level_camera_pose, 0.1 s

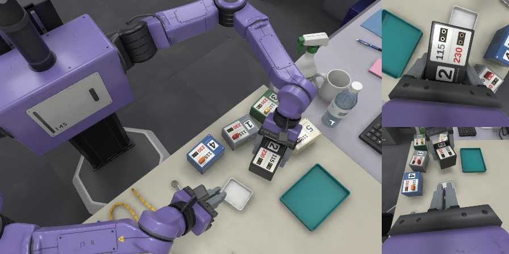R 37 731 189, 62 60 50, 70 -15 -70, 9. L 197 819 328, -20 89 -41, -86 5 51, 74. Camera 897, -4 89 46, 100 4 0
R509683297562560550570485430009 L549705332480589459414505551074

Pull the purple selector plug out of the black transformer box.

R509695295562558553568496426000 L551715334478590462413499550064
